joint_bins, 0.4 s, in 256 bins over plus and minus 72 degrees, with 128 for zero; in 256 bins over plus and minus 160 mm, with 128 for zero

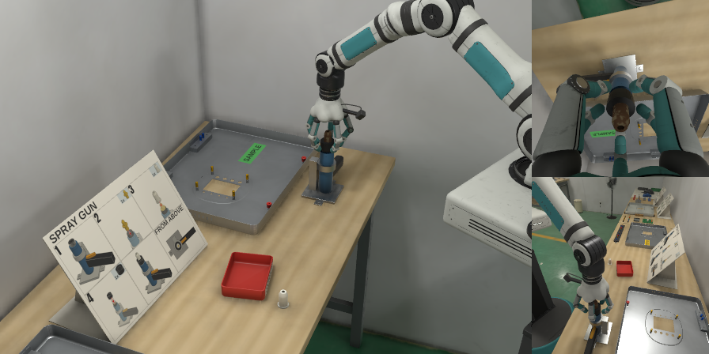R joints 0 52 78 0 50 -52, 700 -1 175, 0 0 -100, 62 79 0, 54, tips 0 -35 146, 33 -11 146, 20 29 146, -20 28 146, -33 -10 146. Torso joints 851. Camera -486 1318 1191, 62 -57 -54, -67 -74 -1

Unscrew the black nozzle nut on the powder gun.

128 128 128 129 128 208 87 128 128 128 128 128 128 128 128 128 128 128 128 128 128 128 128
